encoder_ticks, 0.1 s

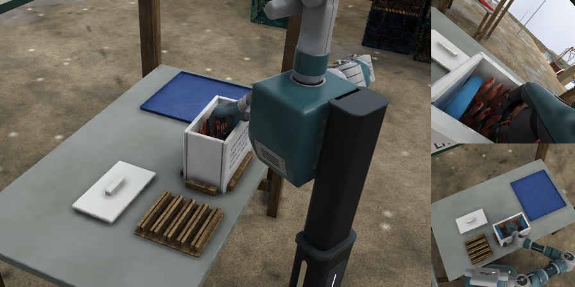R joints 56 60 -86 129 17 -50 62, 456 -83 169, 19 9 -98, 86 46 21, 11, tips 15 34 124, 24 60 126, 7 60 126, -10 39 64, -22 40 58. Torso joints 733. Base. Camera -558 764 1063, 63 -52 -58, -61 -79 4
2681,2734,1067,3517,2244,1484,2749,11,15,34,124,24,60,126,7,60,126,-10,39,64,-22,40,58,733,0,0,2048

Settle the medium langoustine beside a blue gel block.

2682,2734,1067,3517,2244,1484,2749,12,15,34,124,24,60,126,7,60,126,-10,40,66,-21,40,59,733,0,0,2048
